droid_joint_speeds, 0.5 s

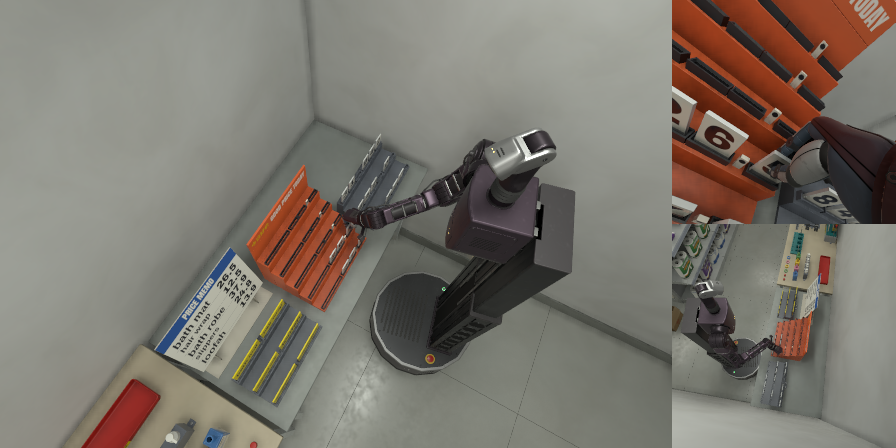R joints 7 15 -39 92 -21 -68 66, 442 -94 116, 6 -1 -100, 94 -34 6, 1, tips 12 31 105, 20 43 106, 5 46 105, -9 36 47, -18 36 43. Torso joints 873. Base. Camera 278 558 1483, 14 -42 -90, -95 -30 -1

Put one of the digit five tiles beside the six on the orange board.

[0.00, 0.00, 0.00, -0.02, -0.01, 0.01, 0.01, 1.00, 0.001, 0.002, -0.002, 0.000, 0.000, 0.000, 0.000, 0.000, 0.000, 0.000, 0.000, 0.000, 0.000, 0.000, 0.000, 0.000, 0.000, 0.000, 0.000]
